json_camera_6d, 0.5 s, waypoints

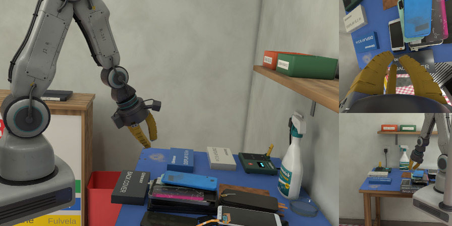R -67 93 1021, 37 81 46, -1 50 -86, 15. Camera 508, 7 -97 -24
{"arm": {"position": [-0.067, 0.093, 1.021], "rotation": [0.930, -0.312, -0.195, -0.013, 0.504, -0.864], "gripper": 0.015}}

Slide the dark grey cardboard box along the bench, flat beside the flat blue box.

{"arm": {"position": [-0.094, 0.189, 1.054], "rotation": [0.974, -0.196, -0.115, -0.020, 0.432, -0.902], "gripper": 0.014}}
